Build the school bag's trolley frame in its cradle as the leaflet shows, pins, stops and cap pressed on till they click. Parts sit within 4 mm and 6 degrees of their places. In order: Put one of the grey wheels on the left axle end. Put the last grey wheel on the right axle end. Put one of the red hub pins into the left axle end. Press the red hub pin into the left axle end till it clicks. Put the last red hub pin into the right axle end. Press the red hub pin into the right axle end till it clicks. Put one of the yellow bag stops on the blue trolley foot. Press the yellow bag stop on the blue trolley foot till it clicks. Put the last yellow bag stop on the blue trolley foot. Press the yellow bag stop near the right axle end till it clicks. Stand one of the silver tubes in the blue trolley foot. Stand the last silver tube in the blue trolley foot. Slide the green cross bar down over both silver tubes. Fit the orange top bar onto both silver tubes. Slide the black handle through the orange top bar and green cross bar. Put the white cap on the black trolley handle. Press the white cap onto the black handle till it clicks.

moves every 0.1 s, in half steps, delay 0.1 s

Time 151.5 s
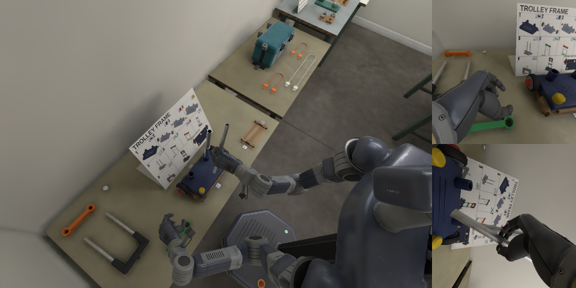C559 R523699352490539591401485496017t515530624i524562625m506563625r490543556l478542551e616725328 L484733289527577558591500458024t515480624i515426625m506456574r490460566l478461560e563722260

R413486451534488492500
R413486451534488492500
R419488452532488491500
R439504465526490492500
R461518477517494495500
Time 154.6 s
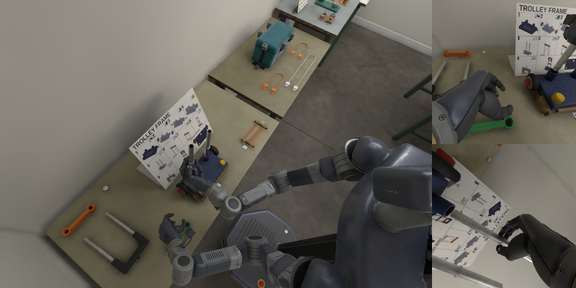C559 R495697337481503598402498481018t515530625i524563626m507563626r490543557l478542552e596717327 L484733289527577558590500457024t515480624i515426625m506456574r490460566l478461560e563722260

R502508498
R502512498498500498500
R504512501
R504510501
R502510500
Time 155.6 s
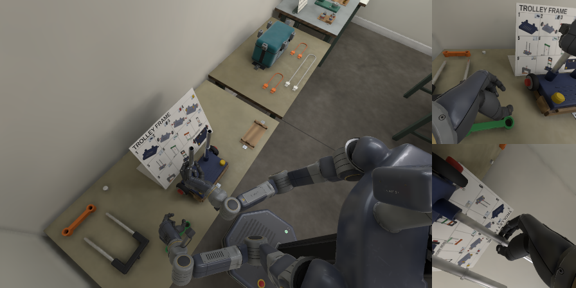C559 R495701337481504598402499481017t515530625i524563625m506562625r490543557l478542552e597717327 L484733289527577558590500457024t515480624i515426625m506456574r490460566l478461560e563722260

R502520500m500495498
R502538498502500502500
R502536500
R502524500500500500500
R504512501
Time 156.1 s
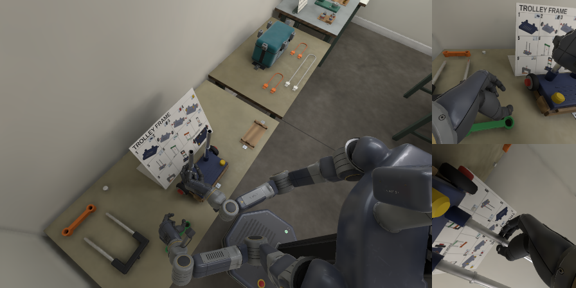C559 R495708337481503598402498481017t515530624i524563625m506562625r490543556l478542551e598718327 L484733289527577558590500457024t515480624i515426625m506456574r490460566l478461560e563722260

hold
hold
Rt500508498i500497499m500496498
Rt500503500i500499500m500499500
Rt500499500i500501500m500501500
Rt500498500i500502500m500502500
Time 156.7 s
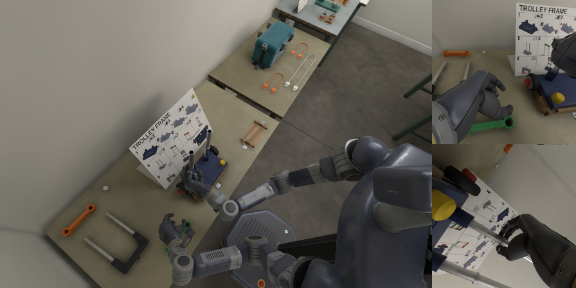C559 R495709337481504598402499481018t515529625i524563625m506563625r490543556l478542551e599718327 L484733289527577558590500457024t515480624i515426625m506456574r490460566l478461560e563722260

Rt500497500i500504500m500503500
Rt500496500i500505500m500504500
Rt500494500i500506500m500507500r500500503l501498502
Rr500499504l501498505
Rr501497505l500499504
Rr500498506l500499503
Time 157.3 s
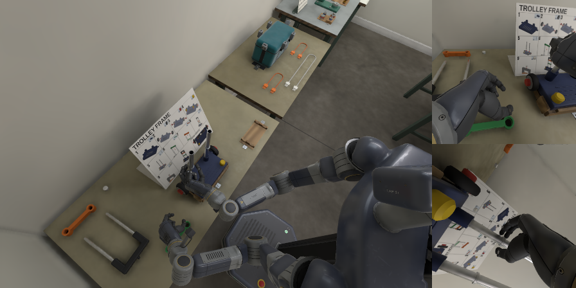C559 R495709337481504598402499481032t515523625i524570625m506570625r490542558l479540553e599718327 L484733289527577558590500457024t515480624i515426625m506456574r490460566l478461560e563722260

R503498496r500499505l500500502
R505498483
R507498469r500500502l501500502
R509498461
R510496465r500500501l500500502
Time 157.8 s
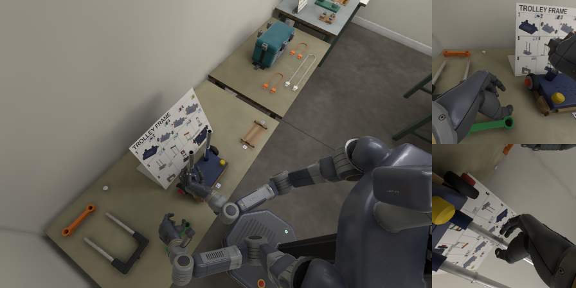C559 R496709333480504598402499481034t515522625i524571625m506572625r490540565l478540557e598718326 L484733289527577558590500457024t515480624i515426625m506456574r490460566l478461560e563722260

R507496481l500500502
R503498494
L502500500
hold
hold
hold
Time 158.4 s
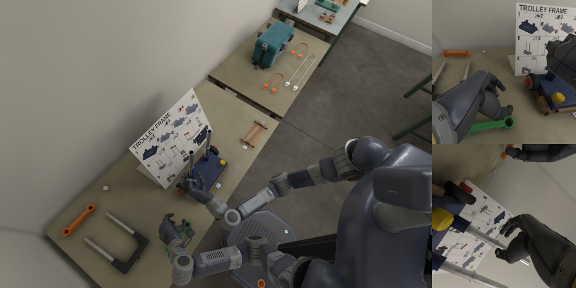C559 R497709329481504598402499481034t515522625i524571625m506572625r490540566l478539560e597717324 L484733289527577558590500457024t515480624i515426625m506456574r490460566l478461560e563722260

Lt500504501i501495501m500500504
L502498500t500513502i501487502m499497521
Lt500524501i505478502m498476543
Lt500527498i506474498m499445545
Lt500520497i506481497m501446529
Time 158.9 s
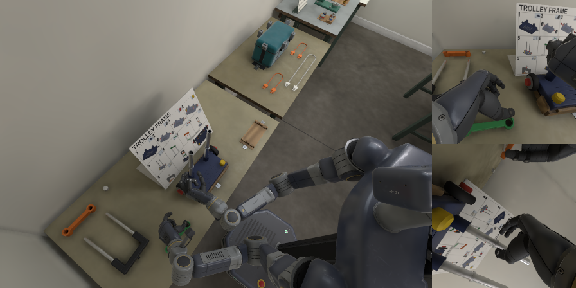C559 R497709329481504598402499481034t515522625i524571625m506572625r490540566l478539560e597717324 L484733289527577558591500457044t515492626i516413627m505453596r490460566l478461560e563722260

Li505491498m502459509
Lm501482500
hold
hold
hold
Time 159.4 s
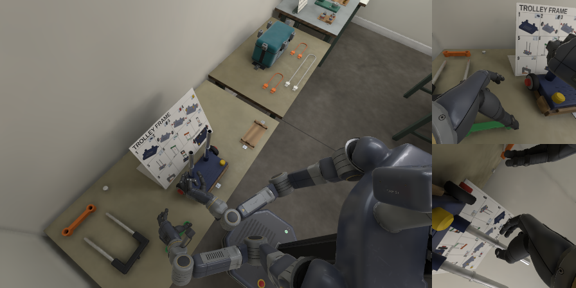C559 R497709329481504598402499481034t515522625i524571625m506572625r490540566l478539560e597717324 L484733289527577558590500457096t515512623i524395624m506394625r490460566l478461560e563722260

R520498503491504505500 L505500495493500505500t500496501i500507501m500505500
R537498506482508511500 L508502489486502512500t500489501i500515501m500513500
R549498510475510514500 L511504486479504519500t500486501i500514500
R556498516471510517500 L511506484476504522500t500487500i500511500m500513500
R555498523468512519500 L511506484474504522500t500488500i500512500m500512500
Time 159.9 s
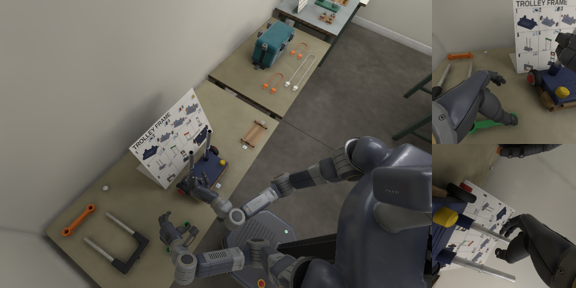C559 R504709330485514598401490486034t515522625i524571625m506572625r490540566l478539560e601719324 L484734286522584550590503456081t515502624i524408625m506404625r490460566l478461560e566724257

R552498527471512517500 L511506484474504522500t500487500i500513500m500512500
R548498530471512517500 L511506484474504524500t500486500i500512500m500512500
R547500534469512517500 L511508482474504524500t500488500i500512500m500512500
R547500536469512517500 L511508482474504522500t500490500i500505500m500512500
R544498538471512517500 L511508484474504522500t500493500i500505500m500505500
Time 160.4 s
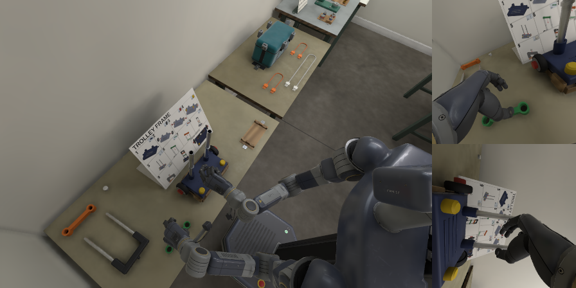C559 R517710337490541591404472502034t515522625i524571625m506572625r490540566l478539560e611723326 L486737281503596526587511451044t515483624i524425625m506422625r490460566l478461560e574726244

R544498542471512517500 L511508484474504522500t500498500m500504500
R541500543469512517500 L509508483474504522500t500501500i500501500m501500500
R541500547469512517500 L508506487481502519500t500493498i499504499m500505499l501500499
R540500549471510517500 L508504491488502512500t500498500i500501500m500501500l501500500
R538500549471510517500 L505502495493502505500t500492498i499504499m500503499r500499499l500500499
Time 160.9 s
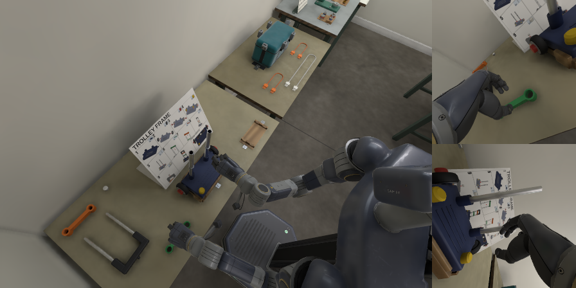C559 R529711349490564576411460523034t515522625i524571625m506572625r490540566l478539560e622726326 L487740275484599503582515445032t515477624i524430625m506430625r490460566l479461560e579726228

R538502551469512517500 L502500498498500502500t500502501i500499501m500499501r500499500l500500501
R538502553469512517500
R535500555471512517500 Lr500500501
R535500557471512517500 Li500499500
R535502557471512517500
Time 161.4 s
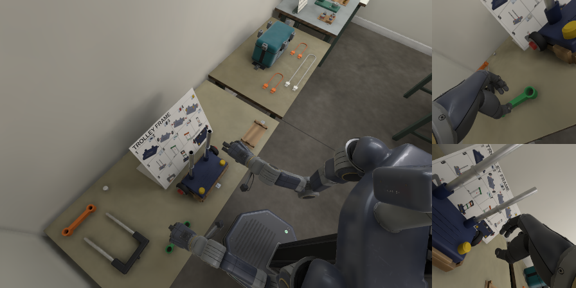C559 R539712362485582556422456544034t515522625i524571625m506572625r490540566l478539560e631727324 L488740275481598500582516444029t515475624i523431626m506431626r490459566l479461560e580725226

R533502556471512517500 Ll500500499
R531502556469510517500
R531502556469510517500
R529502558471512517500
R525504557471512517500
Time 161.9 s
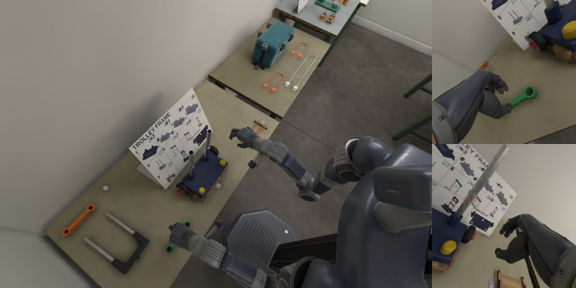C559 R547714377475592532435460564034t515522625i524571625m506572625r490540566l478539560e633727323 L488740275481598501582516444030t515476625i523431626m506430626r490460566l479461559e580725226

R523504557469510517500
R521502558468510519500
R519504558470512519500
R517504558471512517500
R514504559469512517500
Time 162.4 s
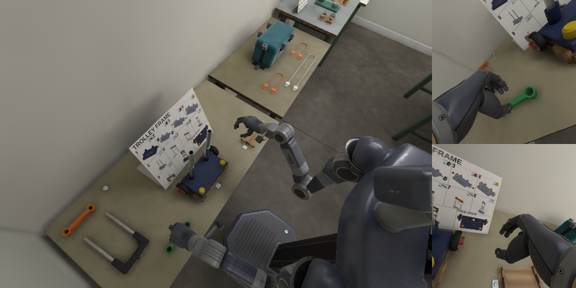C559 R552715393461592508449472581034t515522625i524571625m506572625r490540566l478539560e627726326 L488740275481598501582516444030t515476625i523431626m506430626r490460566l478461559e580725226

R510504559469512517500
R506504558471510517500
R500504559471510517500
R496504558471512515500
R496502548476510512500
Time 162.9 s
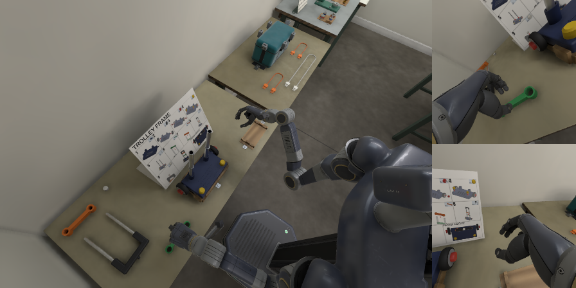C559 R553716408447583486461490591034t515522625i524571625m506572625r490540566l478539560e618724336 L488740275481598501582516444030t515476625i523431626m506430626r490460566l478461559e580725226

R496502534482506509500
R499500518493504507500
hold
hold
hold
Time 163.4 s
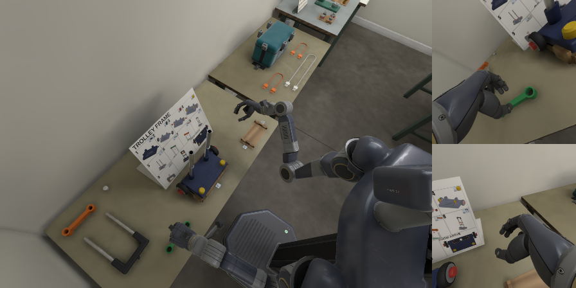C559 R552716416439576478466500594034t515522625i524571625m506572625r490540566l478539560e614722342 L488740275481598500582516444030t515476625i523431626m506430626r490460566l478461559e580725226

hold
hold
R498500498
R499500496
hold
hold
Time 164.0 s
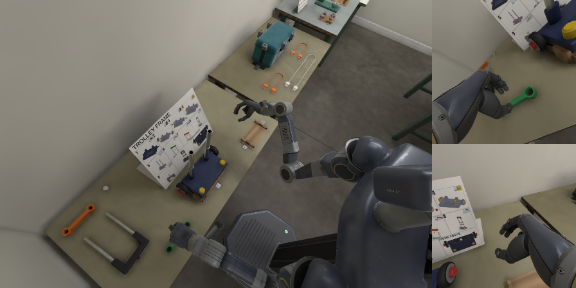C559 R552717416439576478466500594034t515522625i524571625m506572625r490540566l478539560e614722342 L488740275481598500582516444030t515476625i523431626m506430626r490460566l478461559e580725226

hold
L500516498
L498532498
L496536497
L496536497e499496480
L496536499e499496480
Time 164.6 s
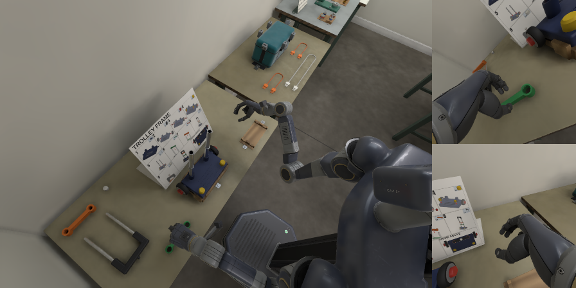C559 R552717416439576478466500594034t515522625i524571625m506572625r490540566l478539560e614722342 L487745275482598500581516444030t515476625i523430626m506430626r490460566l478461559e581725223

L498534500500502502500
L500520500
L500506498500500500500
L500502498
Lt500496500i500505500m500505500
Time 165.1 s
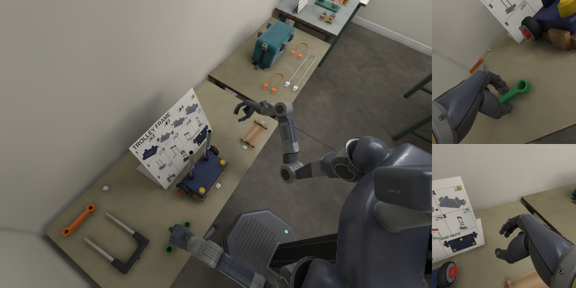C559 R552717416439576478466500594034t515522625i524571625m506572625r490540566l478539560e614722342 L486752275481598500581516444030t515476624i523430626m506430626r490460566l478461559e581724219

Lt500495500i500506500m500506500
Li500506500m500506500
Lt500495500i500506500m500506500
Lt500496500i500506500m500506500
Lt500496500i500506500m500506500
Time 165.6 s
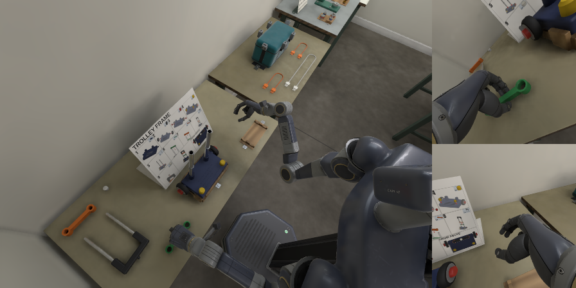C559 R552717416439576478466500594034t515522625i524571625m506572625r490540566l478539560e614722342 L486752275481598500581516444019t515471624i523437626m506437626r490460566l478461559e581724219

Lt501495500i500506500m500506500
Lt501497499i500502499m500502499
Lt501491497i499504498m500504497r500500498l500500499
Lt502485495i499507497m500506496r500500497l501500497
Lt502483495m500507496
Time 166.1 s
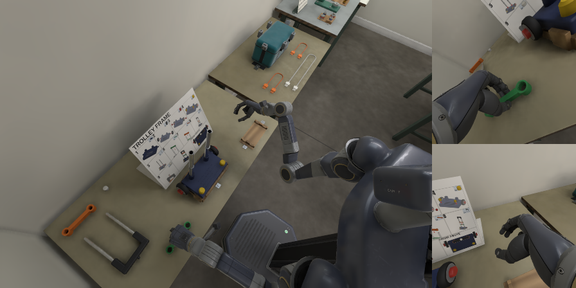C559 R552717416439576478466500594034t515522625i524571625m506572625r490540566l478539560e614722342 L486752275481598500581516444013t515469624i524441626m506441626r490460566l478461559e581724219

Li499508497m499508496r500500497
Li498508497r500500497l501499498
Lm499508497l501500498
Lr500500497l500500498
L500494500l500500498
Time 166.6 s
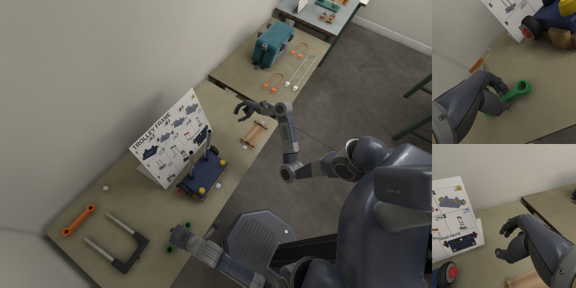C559 R552717416439576478466500594034t515522625i524571625m506572625r490540566l478539560e614722342 L486752275481598500581516444011t515468624i524442625m506441625r490460561l479460555e581724219

L502470502
L505444509r500499497l500499498
L512426526
L519418544
L521416554r499499499l500499499
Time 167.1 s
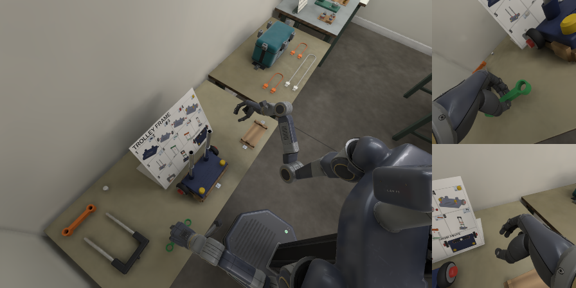C559 R552717416439577478466500594034t515522625i524571625m506572625r490540566l478539560e614722342 L487742278481598500581516444011t515468624i524442625m506442625r490459558l479460552e579725226

L523418557498498500500
L523418557
L523418557r500499499l500499499
L523418557
L523418557500498498500
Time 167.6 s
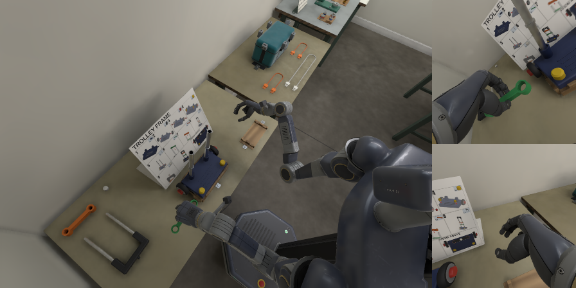C559 R552717416439577478466500594034t515522625i524571625m506572625r490540566l478539560e614722342 L493719293481598499582515444011t515468624i524442625m506442625r490458557l478458551e573725252

L523420557e486458605
L523420557
L523418557
L523418557
L523420559500498500500
